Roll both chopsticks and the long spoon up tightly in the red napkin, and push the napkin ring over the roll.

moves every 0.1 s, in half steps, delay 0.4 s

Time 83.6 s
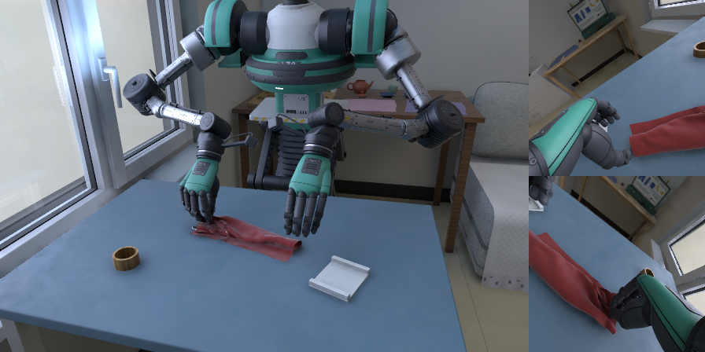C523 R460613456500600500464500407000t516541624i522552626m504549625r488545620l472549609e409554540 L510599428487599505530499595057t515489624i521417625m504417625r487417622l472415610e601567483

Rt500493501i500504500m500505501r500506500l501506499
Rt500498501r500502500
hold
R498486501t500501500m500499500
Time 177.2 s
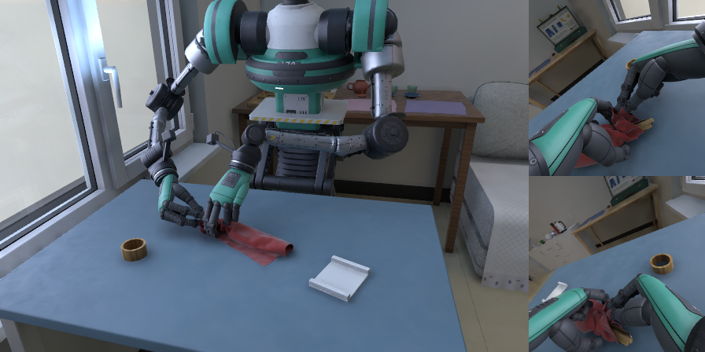C523 R457610451583550474461518410000t514539626i524548625m507551627r490543556l478542551e415566568 L468615453488599507546499589046t515482625i524421626m506423625r490460566l479461559e570575485

L501500502t500501500i500501500m500500501
Lt500496500i500503500m500503500r500499500
Lt501491498i499505499m500505499r500500497l501500497
Lt501488498i499506499m500506498
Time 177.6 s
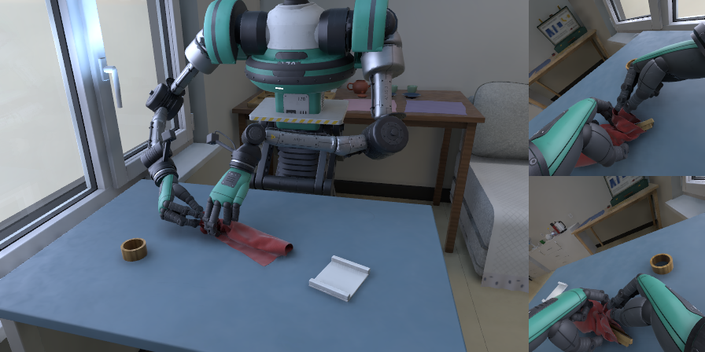C523 R457610451583550474461518410000t514539626i524548625m507551627r490543556l478542551e415566568 L468615453488599507546499589041t515480624i524423625m506425625r490460565l479461559e570576485

Lt500501500i500501500m500502500r500500501l500500501
Lt499503501m500499501l500500502
Lt499500500i500501500m500501500r500500501l500500501
L501500502t500492499i500504500m500504499r500500497l501500498
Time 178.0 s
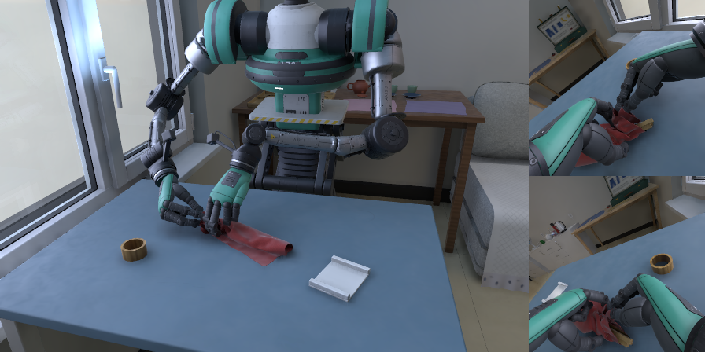C523 R457610451583550474461518410000t514539626i524548625m507551627r490543556l478542551e415566568 L468615453488599507546499589031t516474624i523427625m506429625r490460564l479461558e570576485

Lt501490498i500505500m500505499
Li500504499m500504499r500500497l501499497
Lt500497500i500503500m500503500r500500497
Lt500501501i500501500m500501500l500500498
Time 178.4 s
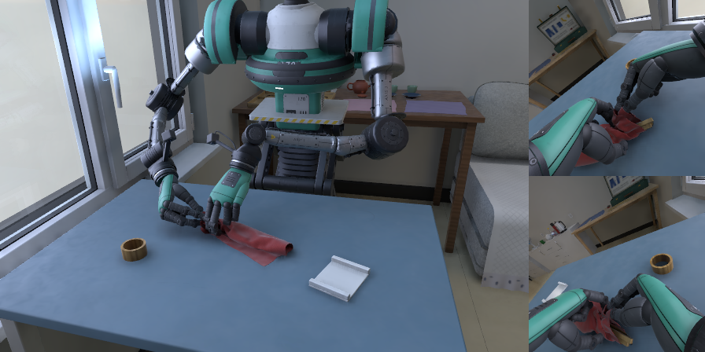C523 R457610451583550474461518410000t514539626i524548625m507551627r490543556l478542551e415566568 L468615453488599507546499589029t515474624i523428625m506430625r490460565l479461559e570576485

Lt499503501r500500497l500500498
Lm500500501r500499498l500499498
Lr500499500l500499500
Lt500502500r500499502l500500501
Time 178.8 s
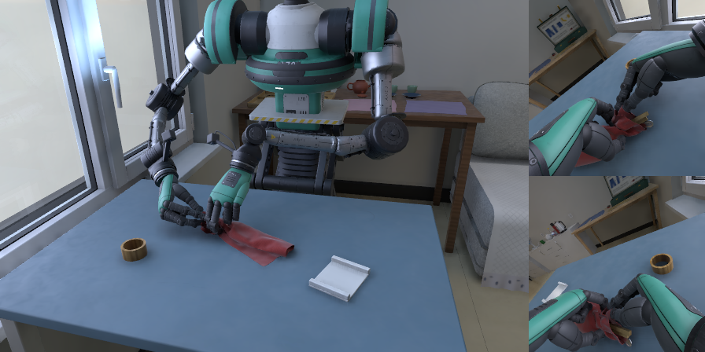C523 R457610451583550474461518410000t514539626i524548625m507551627r490543556l478542551e415566568 L468615454488599507546499589017t516466623i523433625m506435624r490460561l479460556e570576485

Ll500501502
Lt500500501r500500503l500501502
Lt500495499i500503500m500503499r500500501
Lt501491498i500504499m500504498r499499498l500499498
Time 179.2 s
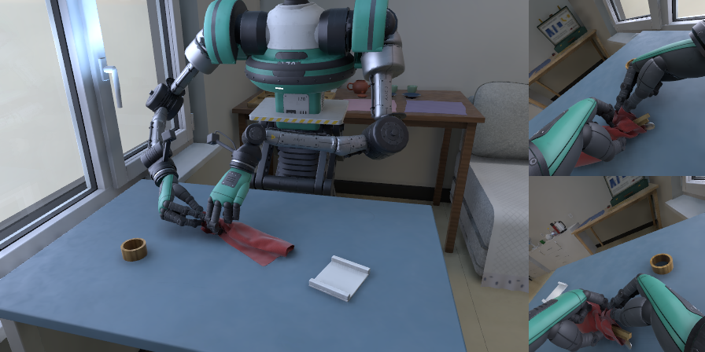C523 R457610451583550474461518410000t514539626i524548625m507551627r490543556l478542551e415566568 L468615454488599507546499589020t515469623i523433625m506435625r490459560l479460554e570576485

Lt501491497i500505499m500505498r499500497l501499498
Lt501493498r500500497l501499498
Lr500499497l501499498
Lr500499497
